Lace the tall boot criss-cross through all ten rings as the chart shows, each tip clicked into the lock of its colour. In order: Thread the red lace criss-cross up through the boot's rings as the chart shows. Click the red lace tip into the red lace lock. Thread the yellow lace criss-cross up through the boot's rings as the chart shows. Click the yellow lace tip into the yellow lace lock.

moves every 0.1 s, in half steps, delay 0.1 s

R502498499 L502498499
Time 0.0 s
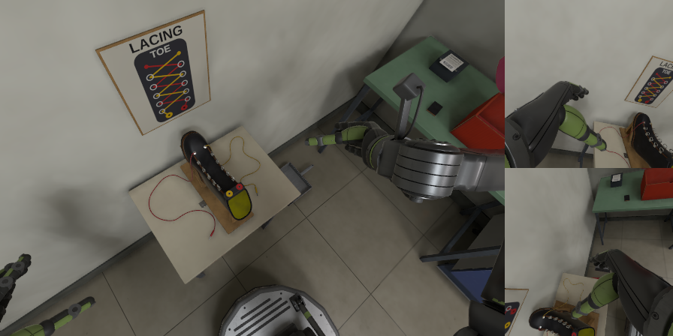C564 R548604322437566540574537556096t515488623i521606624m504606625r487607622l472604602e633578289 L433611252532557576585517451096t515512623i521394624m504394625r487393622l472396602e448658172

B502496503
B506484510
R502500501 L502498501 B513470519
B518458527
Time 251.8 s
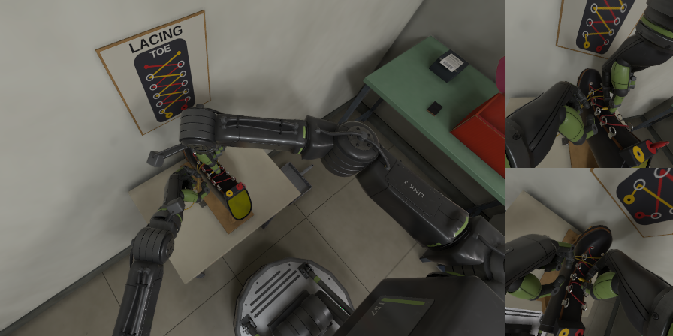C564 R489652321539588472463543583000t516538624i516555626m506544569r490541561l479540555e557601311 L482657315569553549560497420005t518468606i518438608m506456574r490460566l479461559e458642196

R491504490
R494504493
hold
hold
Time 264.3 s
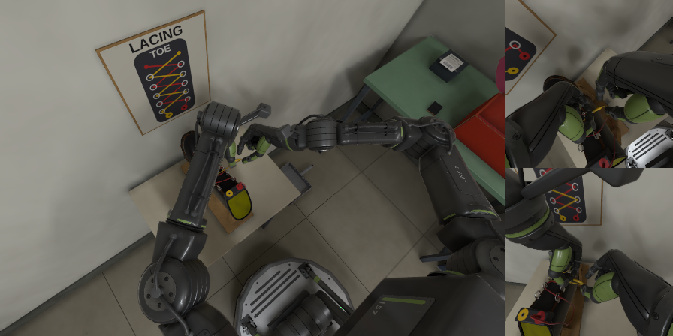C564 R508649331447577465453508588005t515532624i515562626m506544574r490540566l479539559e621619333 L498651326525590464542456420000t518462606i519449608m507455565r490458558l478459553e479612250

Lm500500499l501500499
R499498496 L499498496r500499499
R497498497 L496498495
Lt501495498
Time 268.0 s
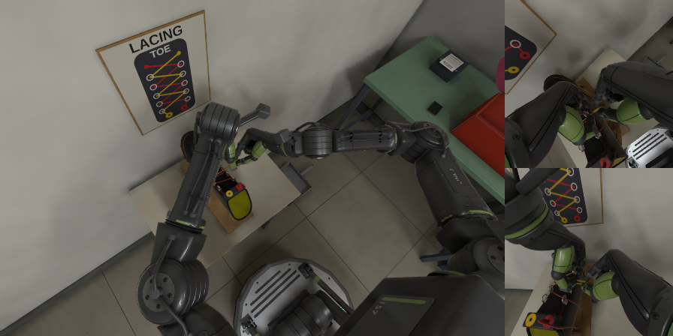C564 R504651328440571464456508589000t515537624i517554626m506544569r490541561l479540555e620623332 L498651326525590464542457420007t518469606i518438608m507457568r490458561l478460554e479612250

hold
L499498496m500500502l500500502
L496496495m500500501
R499500496499500502500 L491496492r500500501
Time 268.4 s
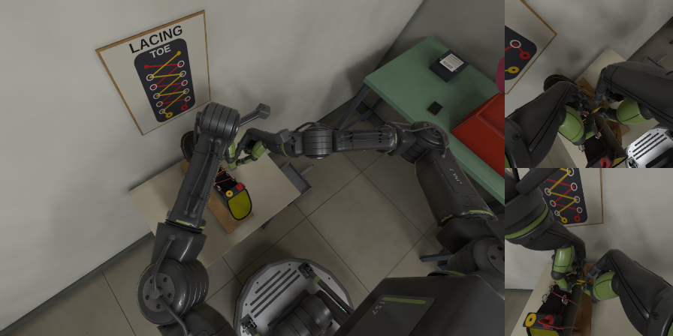C564 R504651328440571464456508589000t515537624i517554626m506544569r490541561l479540555e620623332 L498651326525590464542457420006t517468606i518438608m506457574r490459565l479462558e479612250

R499502496495498504500 L486494488499498502500l500500501
R501508498490498507500 L482494480495496506500
R501514498485498513500 L482494476493492511500
R502518493486498515500 L486498473489488514500l500499501
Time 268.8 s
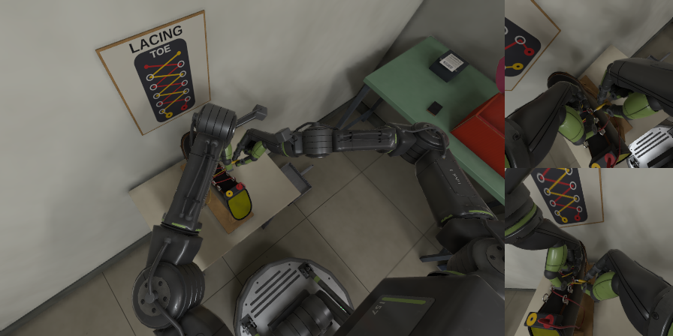C564 R504651328438568460455511588000t515537624i517554626m506544569r490541561l479540555e622625332 L495651323524590463544456421006t517468606i518438608m506457574r490459566l479462559e477612249

R505518488488498514500 L492500473488486516500
R506514484493500512500 L497500478490486516500
R505508482499502511500 L500498485491490513500e506484505
R504502484504502505500 L501498489494494508500e503482503
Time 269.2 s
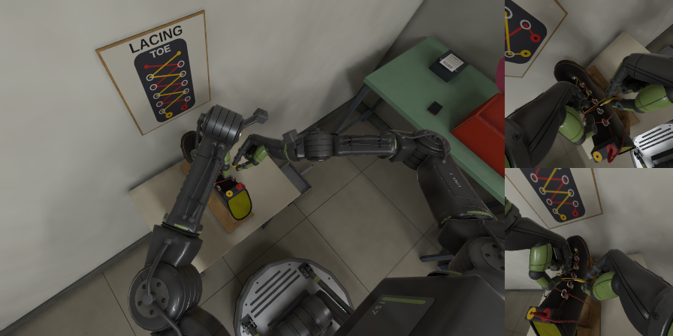C564 R505655326432557454452514587000t515537624i517554626m506544569r490541561l479540555e626629330 L493651318518589458556456430006t517468606i518438608m506457574r490459566l479461560e477611248

R503500489503502503500 Le501486502
R500498492e500500500
hold
hold
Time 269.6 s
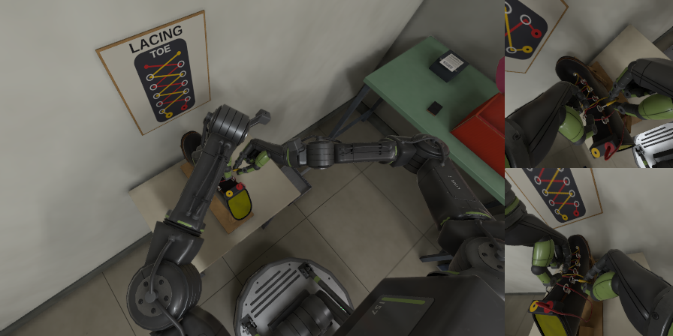C564 R505656324430556456453511588000t515537624i517554626m506544569r490541561l479540555e627632329 L493651317516589456560456433006t517468606i518438608m506457574r490459566l479461560e477608249

hold
hold
R499496496499502498500 L501502498
R494496493499506498500 L504504499502500499500
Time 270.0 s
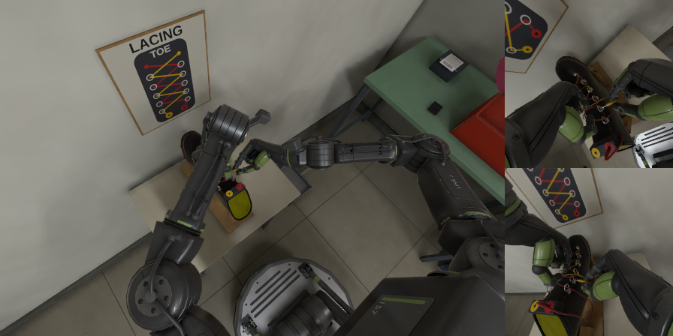C564 R505656324430556456453511588000t515537624i517554626m506544569r490541561l479540555e627631329 L493651317516589456559456433006t517468606i518438608m506457574r490459566l479461560e477608249

R489492491499506498500 L508506500504502501500
R484492488499504498500 L508508500
R481490487 L506506500502502501500
R484490488 L506504498502502501500
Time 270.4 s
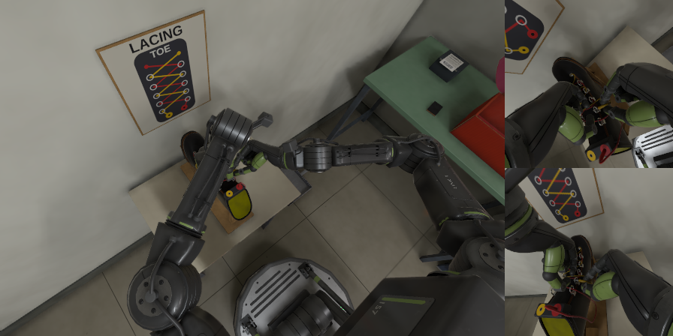C564 R503655322429556458457512589000t515537624i517554626m506544569r490541561l479540555e624632329 L494653318515589458559458431006t517468606i518438608m506457574r490459566l479461560e477609249

R489492493
Rt502503499
R499498496
hold
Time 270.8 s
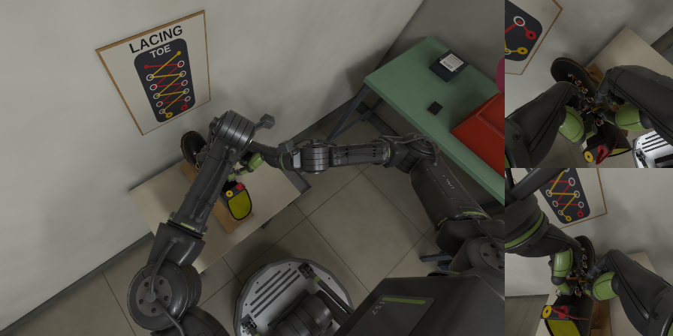C564 R501654321429557458457512589000t515537624i517554626m506544569r490541561l479540555e622633330 L495654318514590459559459430006t517468606i518438608m506457574r490459566l479461560e477610249

hold
hold
Lt500495500i500506500
hold
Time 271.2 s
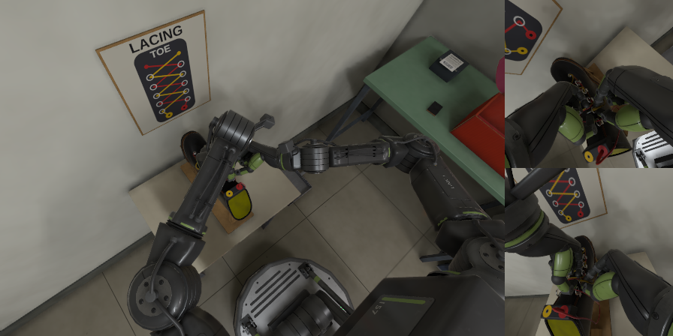C564 R501654321429557458457512589000t515537624i517554626m506544569r490541561l479540555e621633330 L495654318514590459559459430006t517468606i518438608m506457574r490459566l479461560e477610249

hold
Li501506499
Li501506499
Lt500499500
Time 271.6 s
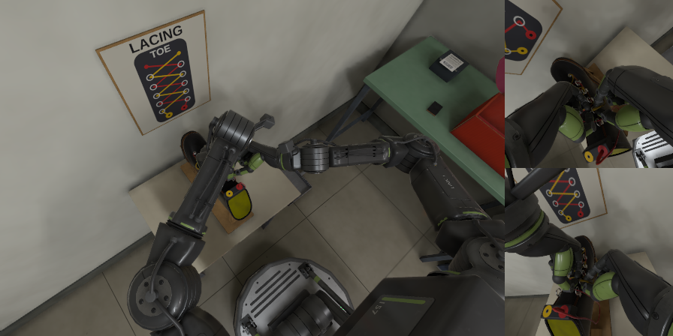C564 R501654321429557458457512589000t515537624i517554626m506544569r490541561l479540555e621633330 L495654318514590459559459430000t517463607i519445608m506457574r490459566l479461560e477610249

Lt500504500i500505499
Li500505499
Lt500501500i500500499
Lt500496499i500501499m500500499r500500499l500500499
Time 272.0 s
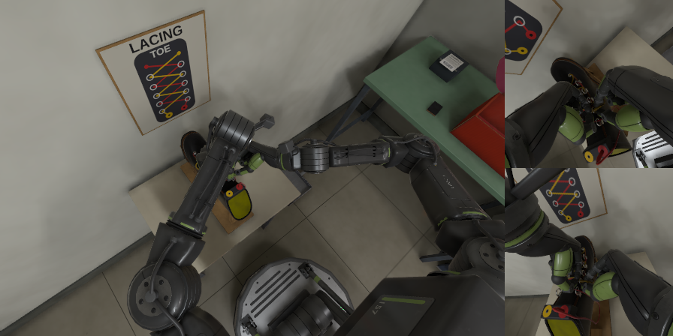C564 R501654321429556458457512589000t515537624i517554626m506544569r490541561l479540555e621633330 L495654318514590459559459430000t517466606i519450608m506457574r490459566l479461560e477610248

Lt501494498i501502498m500500497r500500497l501500497
hold
Lt500498499m500500497r500500497
Lt500499500i500502499m500500497r500500497l500500498
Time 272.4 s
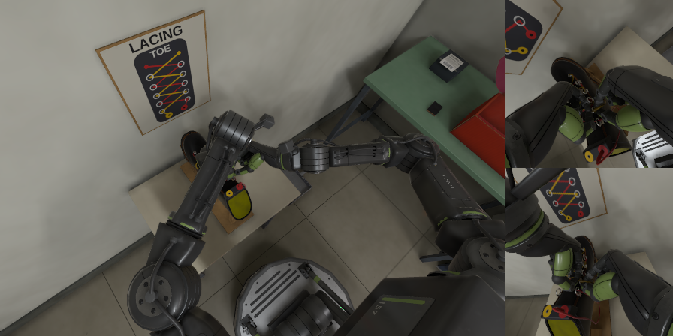C564 R501654321429557458457512589000t515537624i517554626m506544569r490541561l479540555e622633330 L495654318514590459559459430000t518462606i520449608m506457571r490460563l479461557e477610248

Lm500500497
Rt501502500i500496499 Lt500497499i500504498r500499498l500499498
Rt500501500i500499500 Lt501496498i501505497m500500497r500499497l500499498
Rt500499500i500501500 Li501506496m500500497l500499498
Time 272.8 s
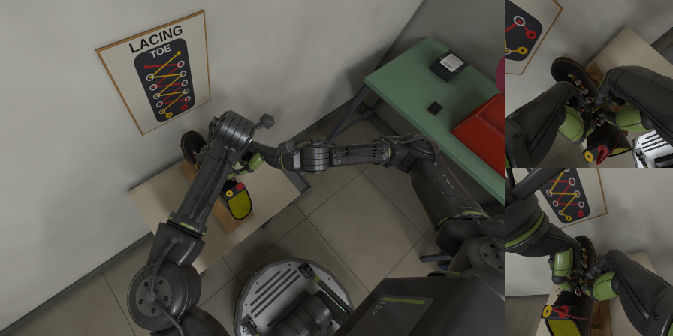C564 R501654321429556458457512589000t515537624i516554626m506544569r490541561l479540555e622633330 L495653318514590459559459430000t517462606i519449608m506457568r491459561l479460555e477610249

Rt500497500i500503500 Lt500495498m500500497r499500497l500499498
Rt500494500i500505500 Li501506496m500499497r499499498l500499498
Rt500492500i499508499m500500503r500500502l500500502 Lt500496499i501504498r499499498l500499498
Rt500491500i499506499m500500502l500499502 Lt500498499m500499499l500500499
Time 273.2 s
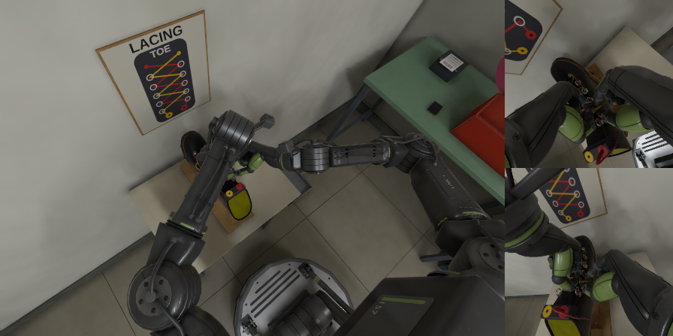C564 R501654321429557458457512589000t515535623i516558626m506544569r490541561l479540555e622633330 L495653318514590459559459430000t518462606i519449608m506456564r490458558l478459552e477610249

Rt500491501i499503499m500500502r500499503l500499503 Lm500500501r500499500
Rm500500502r500500502l500500502 Lm500500502r500500501l501501501
Rt500492502r500500502
Rm500500502r500500502l501500501
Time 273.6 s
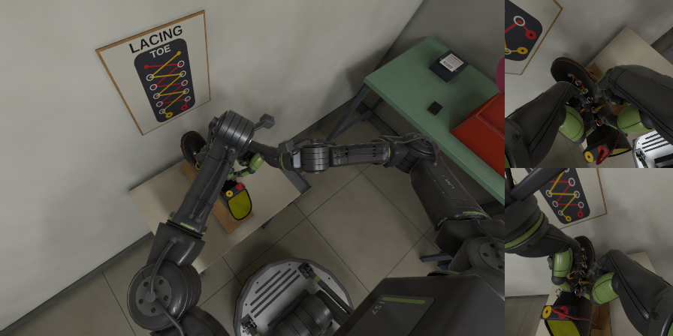C564 R501654321429557458457512589007t516531623i515562625m507544572r490540565l478539559e622633330 L495654318514590459559459430000t518462606i520450608m506456565r490458558l479459552e477610248

Rt499493502m500500502
Rt499493502 Lt500497499
L499496498
L497496497i501504497m500500499
Rt499492502 L492494494
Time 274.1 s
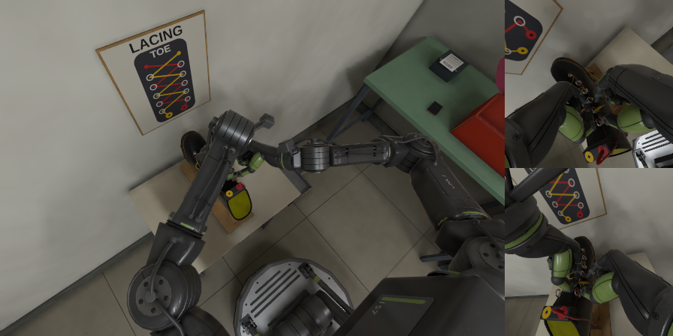C564 R501653322429556458457512589007t515530624i515562625m507544574r490540566l479539559e622632330 L495653318514590459559459430000t518462606i520449608m506456565r490458558l479459553e477610248

L487492491r500499499l500499499
R498496494 L484490490500502500500
R500492494 L482488489502504499500
R501486496 L486486488507502496500m500500501r500500501l500500501
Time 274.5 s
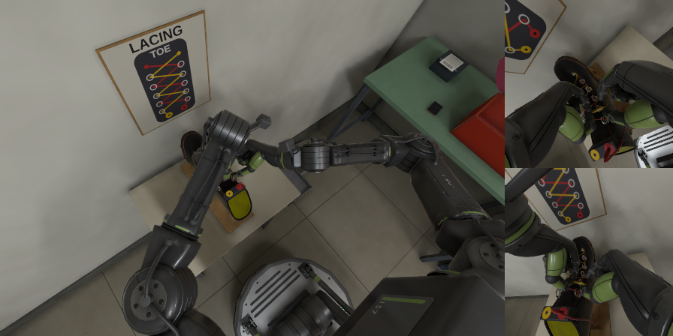C564 R501653322429557458457512589009t515529625i515562625m507544574r490540566l479539559e622632330 L492652317514590458558459430000t518462606i521450608m506456565r490457557l478458552e475609247

R503478497499500498500 L492484486514498492500
R501472498498498494500t501494500 L495484483521494487500t500496498i500505497m500500499r500501500
R499472498495494491500t502496500 L499484482526490484500t501495497i500505497r500500499l501500499
R498480499491490484500t501505499 L499486484526488482500t501494498i500503499e462518451
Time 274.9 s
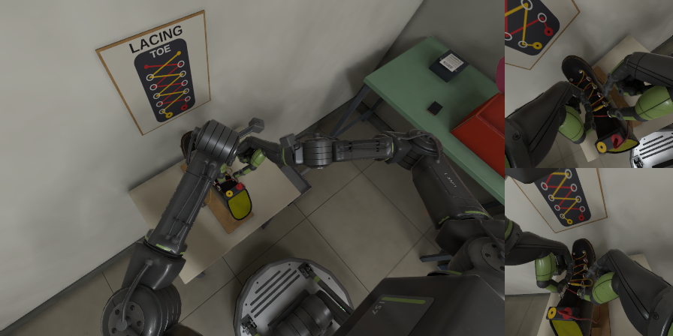C564 R502649322431558457456514589014t513524625i515562625m507544574r490540566l479539559e621630331 L491649314521593470557463426000t517462606i520451607m506456565r490458558l478459553e469611241

R495482497487486479500t502507499 L500488485524488482500t501494497i500503498r500499498l500500499e467516453
R491486497486484473500t502508499 L500490487519492486500t501493497i500504498m500499499
R491488497485482471500 L502492491514494490500i501505497l500500499
R491490497484482469500t500502500 Lt501493496
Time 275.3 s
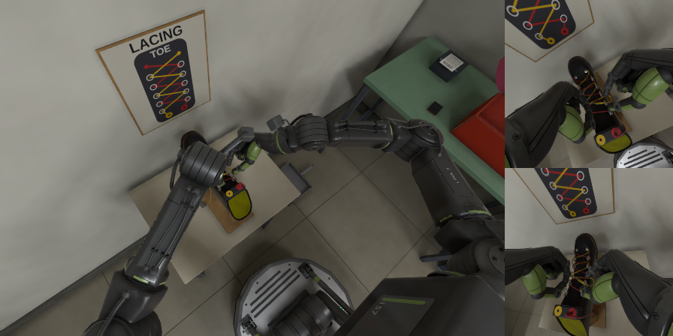C564 R501646321447564444451531582007t515531624i515562625m507544574r490540566l479539559e616622333 L491647312533593487558469425000t517461606i520451607m506455563r490457556l478459551e462614231

R490488495484482469500
R490488495483482472500 L501498498500500500500t501497499i497500500m500500498r500499499l500499499
R490490495484482474500 Lt500499499i496499500m500501501r500500501l501500501
R492492494487484477500 Li497499500m500501503r500501503l501501502
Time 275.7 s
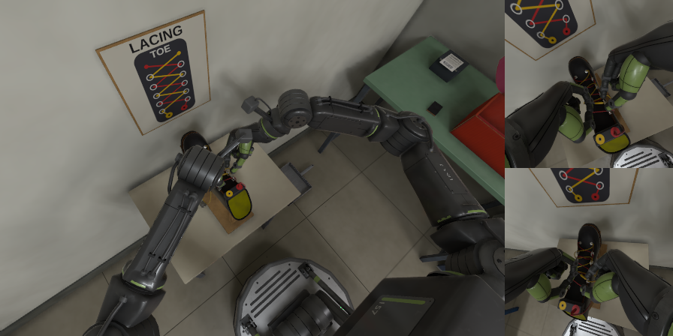C564 R500645320470565431450551570006t515532624i515562625m507544574r490540566l479539559e604616334 L492647312535593489558469425000t517460606i522450607m506455562r490457555l478458550e461615230

R494494493490488480500 Lm500501504l501501503
R497496497494492487500 Lm500500504r500501503l500501503
R498496499498496494500e480488498
Re494490500 Lm500500502
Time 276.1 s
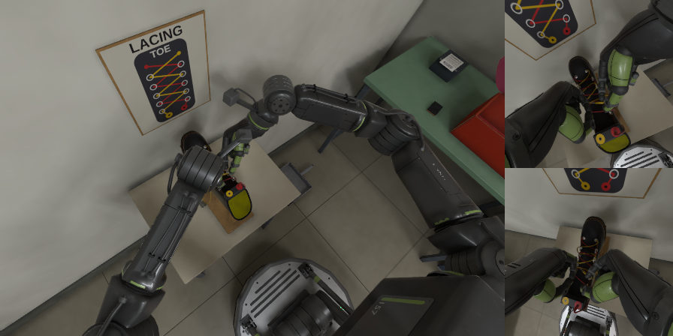C564 R499644319484563424451562562006t515532624i515562625m507544574r490540566l479539559e595613332 L491647312535593489558469425000t517461606i520449607m506456567r490458559l478459554e461615230

hold
R501498498
hold
hold
R501498498499500498500
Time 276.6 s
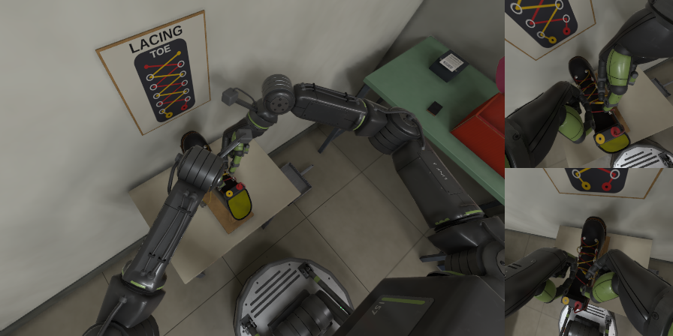C564 R499644319484564424451562562006t515532624i515562625m507544574r490540566l479539559e594612332 L491647312535593489558469425000t517461606i520449607m506456568r490458560l478460554e461615230

Lr500501501
R499498498500500500500 L502498499
hold
hold
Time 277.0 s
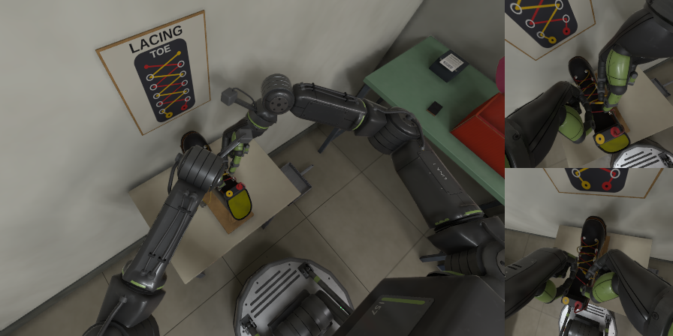C564 R499644319485563424452562562006t515532624i515562625m507544574r490540566l479539559e594612332 L492647312535593489558469425000t517461606i520449607m506456568r490459561l478460554e461615230

hold
R500496500504500501500 L499498496506498498500i500500499m500500501l501500501
R498496501510498499500 L498500494509498495500t500502500i499496500m500501503r500500502l500500502
R496494499518496497500 L495502491514496492500t500506502i499491501m500501505r500501503
R492494500524494495500 L494504487521494487500t500507502i498490501m500500502r500502503
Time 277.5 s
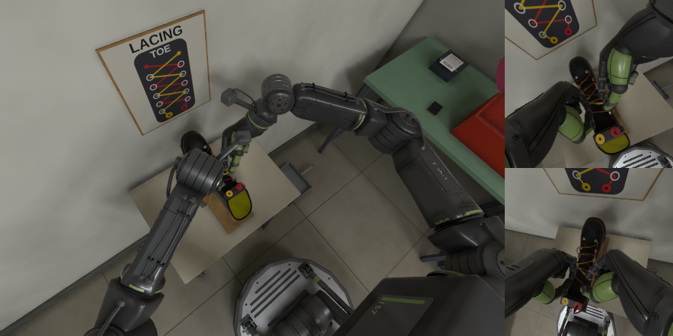C564 R498644320485566426452560564006t515532624i515562625m507544574r490540566l479539559e594611332 L491647312536593492559471424000t517461606i520448607m506456569r490459561l479460555e460617228

R490494503532492495500 L493506485528494483500t501505500m500500502r500501503l500500502
R490496503536492495500 L493508483530492481500i499497500m500500502
R490494501538492495500 L493508483532492480500t500501499m500500502r500499502l501501503
R490494501536492495500 L493508483532492480500m500500502
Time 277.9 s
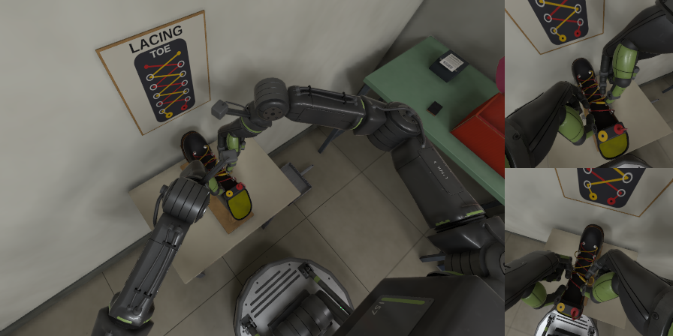C564 R496644321491581442450547573006t515532624i515562625m507544574r490540566l479539559e590606331 L490649310547588511559478422005t518467606i518438608m506457573r490461565l478460558e456624216

R490494501532492495500 L493510483532490480500
R492496502526494496500 L493510485532490480500
R496498501520496498500 L495510485530492481500
R498498501512498498500 L496510487528494483500
